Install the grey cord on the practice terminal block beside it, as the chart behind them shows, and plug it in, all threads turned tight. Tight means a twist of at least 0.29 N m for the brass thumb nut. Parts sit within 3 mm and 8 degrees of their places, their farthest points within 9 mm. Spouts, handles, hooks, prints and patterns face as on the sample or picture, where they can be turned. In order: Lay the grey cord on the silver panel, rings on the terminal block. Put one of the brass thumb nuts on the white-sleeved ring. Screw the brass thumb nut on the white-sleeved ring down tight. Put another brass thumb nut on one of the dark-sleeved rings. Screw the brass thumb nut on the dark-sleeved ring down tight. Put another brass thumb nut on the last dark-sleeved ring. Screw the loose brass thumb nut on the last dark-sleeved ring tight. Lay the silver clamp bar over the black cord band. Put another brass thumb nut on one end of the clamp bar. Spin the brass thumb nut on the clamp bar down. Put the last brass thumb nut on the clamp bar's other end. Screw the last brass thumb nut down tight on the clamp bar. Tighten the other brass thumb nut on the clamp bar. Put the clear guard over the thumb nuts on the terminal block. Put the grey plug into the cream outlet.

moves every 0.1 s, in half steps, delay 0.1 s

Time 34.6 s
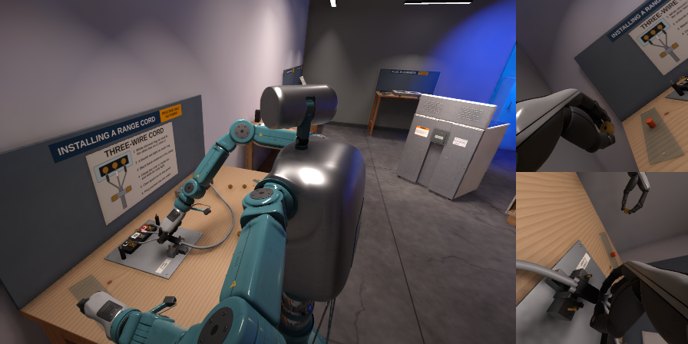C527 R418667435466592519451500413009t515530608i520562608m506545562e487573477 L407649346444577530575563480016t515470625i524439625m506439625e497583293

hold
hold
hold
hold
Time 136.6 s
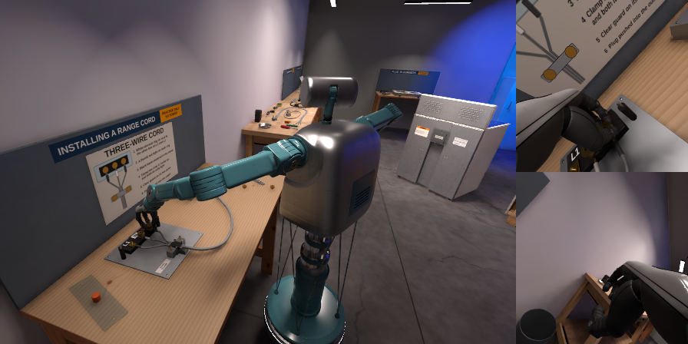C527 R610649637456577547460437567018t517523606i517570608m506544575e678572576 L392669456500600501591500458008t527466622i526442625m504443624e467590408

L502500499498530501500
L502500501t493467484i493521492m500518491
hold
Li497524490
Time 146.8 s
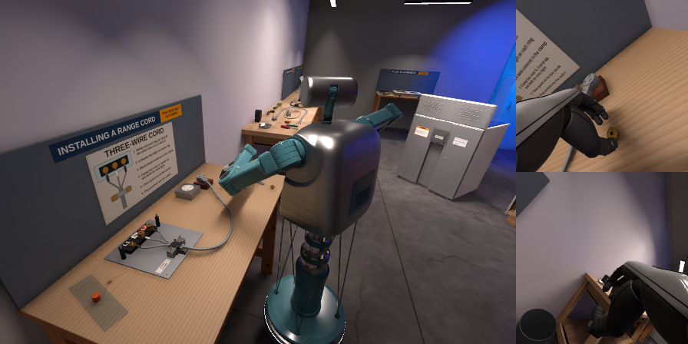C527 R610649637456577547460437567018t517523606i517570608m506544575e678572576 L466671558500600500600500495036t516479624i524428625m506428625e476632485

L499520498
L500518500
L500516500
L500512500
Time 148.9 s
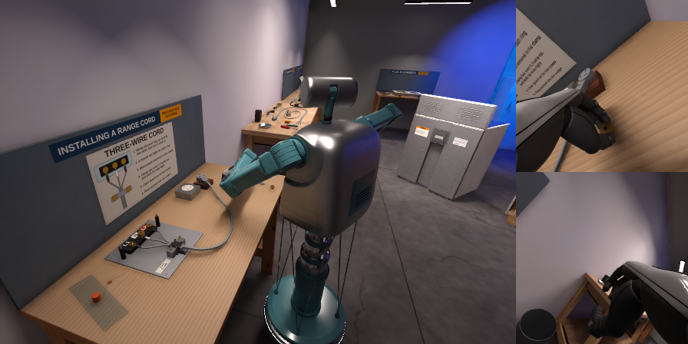C527 R610649637456577547460437567018t517523606i517570608m506544575e678572576 L466677557500600500600500495017t515470624i524438625m507440625e477634484

Lt501489498i499505499
hold
hold
hold
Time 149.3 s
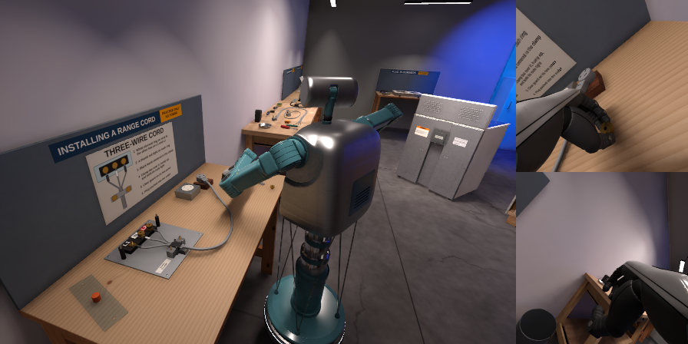C527 R610649637456577547460437567018t517523606i517570608m506544575e678572576 L466677557500600500600500495017t516470624i524438625m506440625e477634484

hold
L499500498
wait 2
Lt500489497i499506498
hold
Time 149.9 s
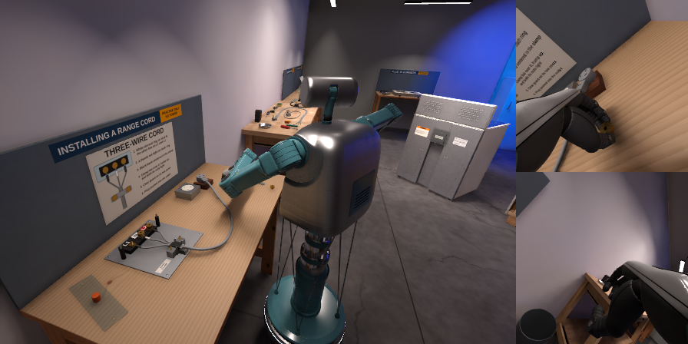C527 R610649637456577547460437567018t517523606i517570608m506544575e678572576 L466677557500600500600500495017t516470625i524437625m506440625e477634484

L500496500
L499486498
L496470495500498500500
L491452484500494500500
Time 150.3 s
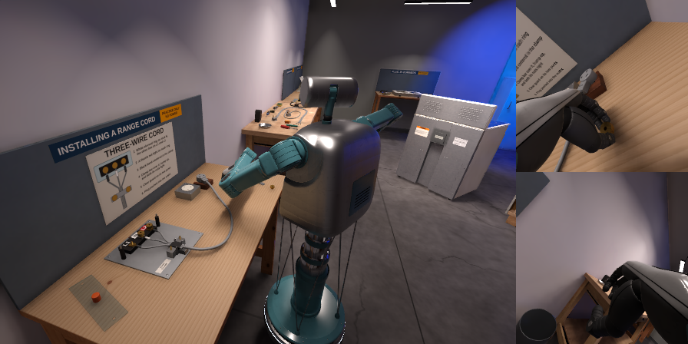C527 R610649637456577547460437567018t517523606i517570608m506544575e678572576 L466675557500600500600500495017t515470624i523438625m506440625e477634484

L481440470500492500500
L470434455500488500500e463472473
L459438439500486500500t500488496e438444460
L451454425500484500500t500487496i499507498m500507497e433434442
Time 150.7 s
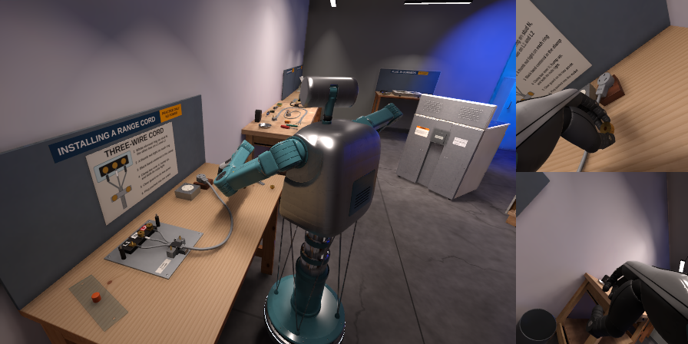C527 R610649637456577547460437567018t517523606i517570608m506544575e678572576 L461662550500600501600500502017t515470624i523438625m506440625e472630481

L446472414498482499500t500485496e445446426
L442488407499482498500t500485496m500508497e463468417
L439496403500482500500e476482409
L436500402498482501500e484484409
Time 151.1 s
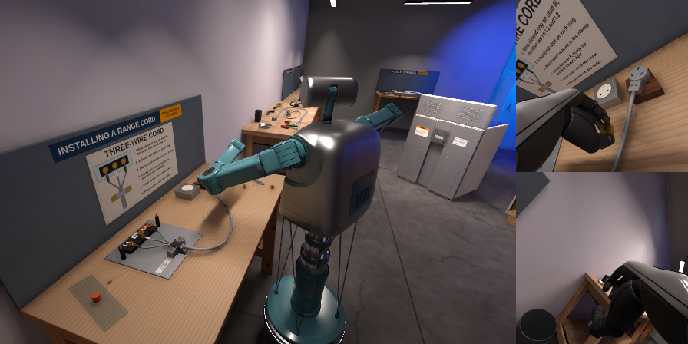C527 R610649637456577547460437567018t517523606i517570608m506544575e678572576 L449657531500600501599500514016t514470624i524438625m506440625e460619466

L436500402498482501500e488480410
L439500403500482500500e493474410
L439500403500482500500
L436500402498482501500
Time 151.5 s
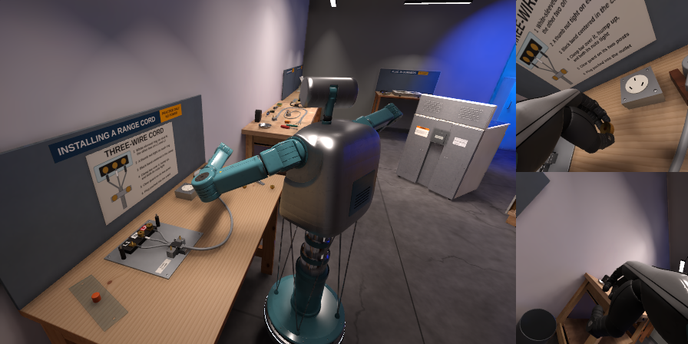C527 R610649637456577547460437567018t517523606i517570608m506544575e678572576 L436657511500600500596500527016t514470624i524438625m506440626e458615447

L436500402498484501500
L439500403500484500500
L438500401500482500500
L438500401500482500500
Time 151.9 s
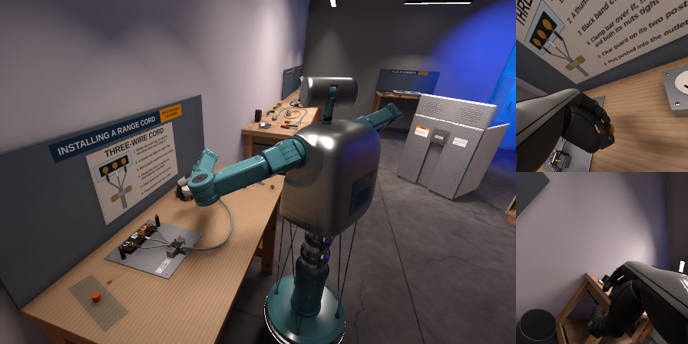C527 R610649637456577547460437567018t517523606i517570608m506544575e678572576 L422657490500600500592500539016t514470624i524438625m506440626e459608430

L439500403500482500500
L437498404500482500500
L437500404498484501500
L438500401498484501500
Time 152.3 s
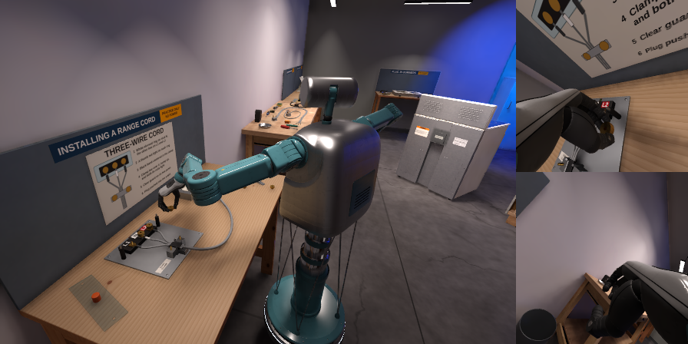C527 R610649637456577547460437567018t517523606i517570608m506544575e678572576 L409657469500600500586500551016t514470624i524438625m506440626e462599418

L438500401500482500500t502485496
L439498403501482502500
L442502407501484502500
L446506414500486500500
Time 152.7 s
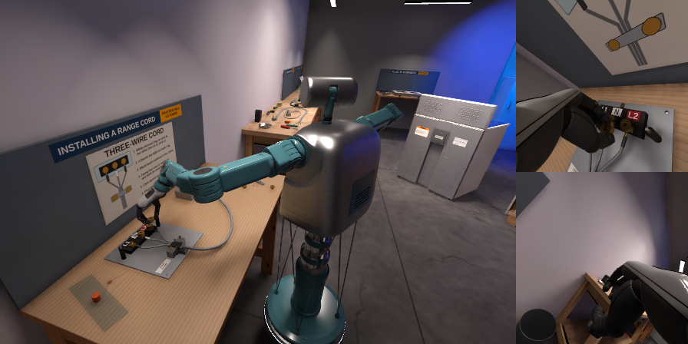C527 R610649637456577547460437567018t517523606i517570608m506544575e678572576 L395657449500600500579500561016t515470624i524438625m506440626e464593412

L454512428498488501500
L465522445498492501500
L476526461499494502500
L485526475
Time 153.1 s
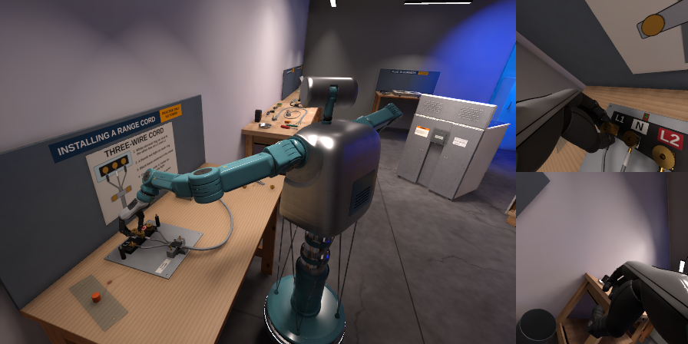C527 R610649637456577547460437567018t517523606i517570608m506544575e678572576 L386661435501600500574500567016t515470624i524438625m506440626e464594412

L490520486
L496512495500500500500
L499504498
hold
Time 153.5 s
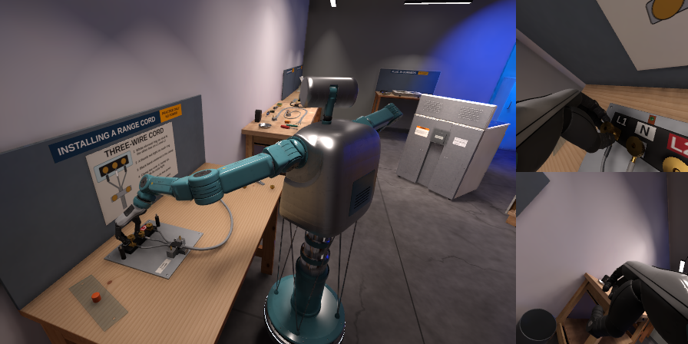C527 R610649637456577547460437567018t517523606i517570608m506544575e678572576 L385664432500600500574500568016t515470624i524438625m506440626e464596413

hold
L500502500
L500504500500502500500
L500506500500508500500
L499506498500514500500
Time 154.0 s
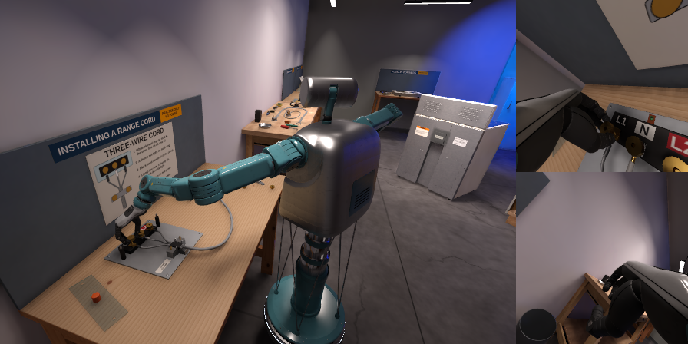C527 R610649637456577547460437567018t517523606i517570608m506544575e678572576 L385665432500600500575500567016t515470624i524438625m506440626e464596413

L499506498500520500500
L500506500500526500500
L502506499500532500500
L502508499502534499500
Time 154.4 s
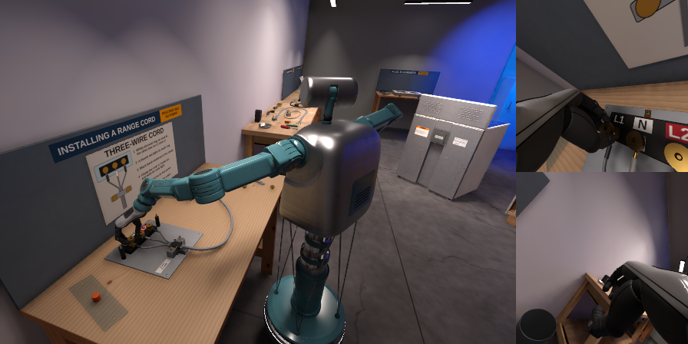C527 R610649637456577547460437567018t517523606i517570608m506544575e678572576 L385666432500600500584500554016t515470624i524438625m506440626e465594411

L500506500502534499500
L500504500500532500500
L500504500500526500500
L500504500500520500500
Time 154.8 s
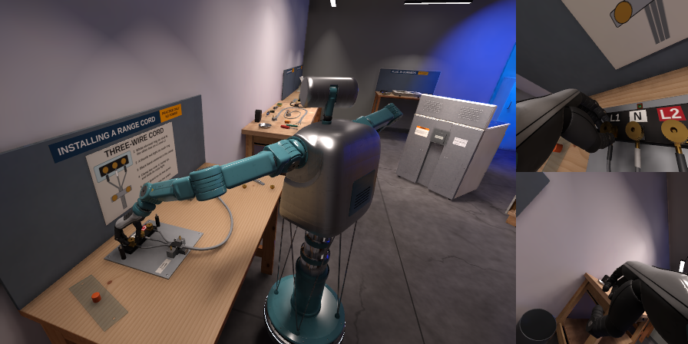C527 R610649637456577547460437567018t517523606i517570608m506544575e678572576 L385668432500600500595500532016t515470624i524438625m506440626e467590408

L500502500500512500500
hold
hold
L500502500502524499500t500483494i499510497m500509496
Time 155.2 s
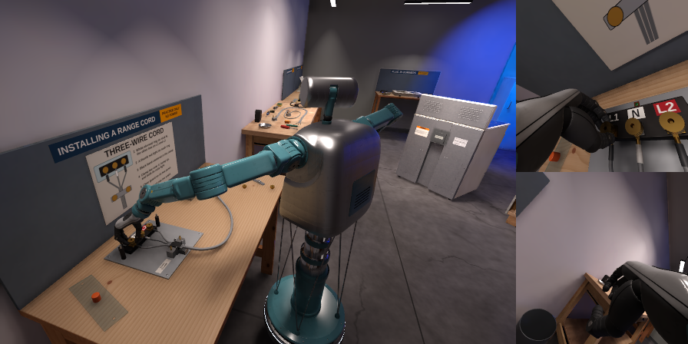C527 R610649637456577547460437567018t517523606i517570608m506544575e678572576 L385668432500600500597500525016t515470624i524438625m506440626e467588407

L501502502502548499500t501477491i498512495m500512494
L502502501500560500500t501476491i498513496
L502502501500560500500t502475491i498514496m499514494
L502500501500554500500
